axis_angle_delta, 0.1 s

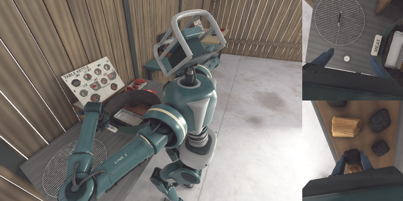R 257 -585 51, 0 0 -100, 100 2 0, 43. L 390 304 301, 30 0 -95, -1 -100 0, 110. Base. Camera -122 529 856, 45 -65 -61, -85 -52 -7

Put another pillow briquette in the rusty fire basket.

right position: 0.9 1.9 3.2; rotation: -0.16 0.95 -0.27 0.1; gripper: 3.3
left position: 0.0 0.0 0.0
base: 0.0 0.0 0.0
